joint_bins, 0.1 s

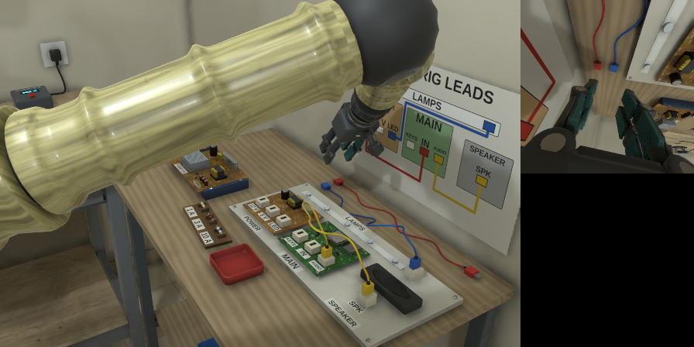R joints 128 54 25 86 -30 -32 -52, 867 -483 121, 45 40 -80, -65 76 2, 41. Torso joints 669. Base. Camera -207 -727 645, 82 33 -47, 37 -93 -1

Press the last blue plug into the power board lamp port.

121 127 130 125 137 130 115 93 128 128 128 128
